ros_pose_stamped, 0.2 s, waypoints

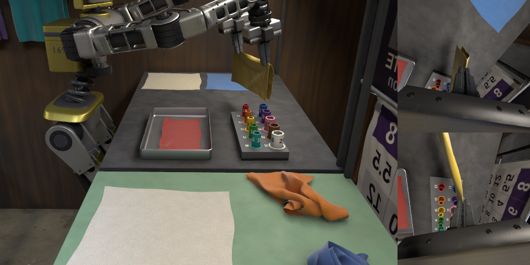R 626 -158 214, 20 9 -98, 88 41 22, 2. L 549 8 214, 20 9 -98, 89 40 22, 2. Base. Camera 464 -1349 507, -4 91 -42, 100 5 1
right_pose: {position: {x: 0.6257, y: -0.1578, z: 0.2142}, orientation: {x: 0.535, y: 0.837, z: 0.094, w: 0.061}}
right_gripper: {position: 0.0022}
left_pose: {position: {x: 0.5490, y: 0.0082, z: 0.2138}, orientation: {x: 0.538, y: 0.836, z: 0.094, w: 0.058}}
left_gripper: {position: 0.0022}
base: {forward: 0.0000, left: 0.0000, turn_left: 0.000}

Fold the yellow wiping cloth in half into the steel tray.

right_gripper: {position: 0.0033}
left_pose: {position: {x: 0.5491, y: 0.0085, z: 0.2138}, orientation: {x: 0.538, y: 0.836, z: 0.094, w: 0.058}}
left_gripper: {position: 0.0027}
base: {forward: -0.0006, left: 0.0000, turn_left: -0.006}
